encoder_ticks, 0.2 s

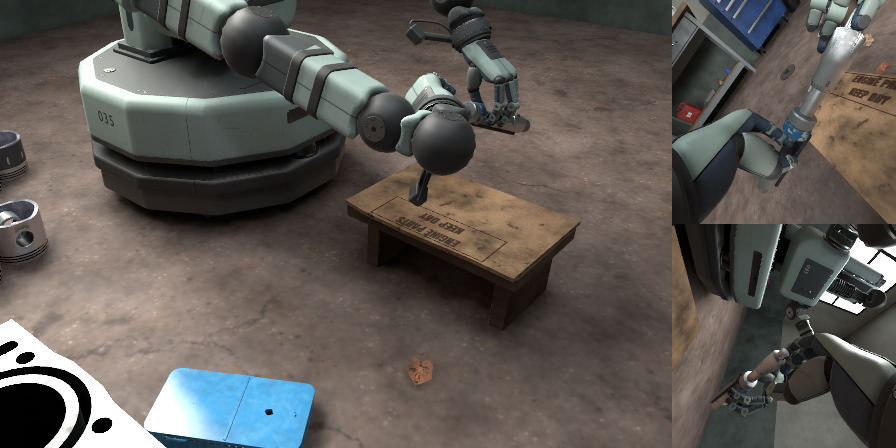R joints 78 9 81 15 -8 -116 -154, 554 -55 288, -2 92 -39, -90 16 41, 34, tips 13 21 104, 18 80 105, 3 54 105, -10 54 102. L joints 127 14 38 107 29 16 -12, 553 72 237, 6 -7 -100, -98 17 -7, 16, tips 7 -27 103, 15 -50 104, 4 -62 105, -11 -47 101. Torso joints 21. Camera 970 -806 624, -54 66 -53, 77 64 0
2938,2147,2972,2213,1958,727,292,34,13,21,104,18,80,105,3,54,105,-10,54,102,3498,2210,2480,3265,2381,2228,1913,16,7,-27,103,15,-50,104,4,-62,105,-11,-47,101,21

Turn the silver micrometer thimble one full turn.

2937,2148,2971,2220,1949,740,297,28,13,24,104,18,77,106,3,49,105,-10,49,102,3502,2206,2485,3266,2383,2225,1918,0,23,-62,84,17,-30,95,4,-41,96,-10,-49,102,21
